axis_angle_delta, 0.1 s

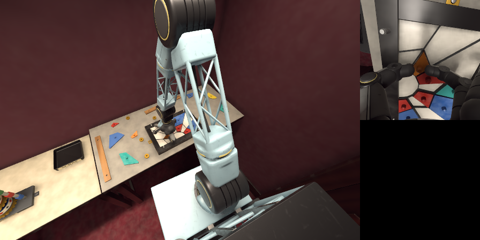R 500 48 885, 1 1 -100, 98 20 1, 19, tips 0 -23 157, 30 125 157, 0 19 159, -30 126 156. Base. Head -24 52. Camera 9 173 1705, 57 -25 -79, -40 -92 0

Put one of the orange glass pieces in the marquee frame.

position: -0.1 1.3 1.2; rotation: 0.00 0.02 1.00 0.5; gripper: 2.1; thumb: 0.0 -0.1 0.0; index: 0.0 0.1 0.0; middle: 0.0 0.1 0.0; ring: 0.0 0.0 0.0
base: 0.0 0.0 0.0
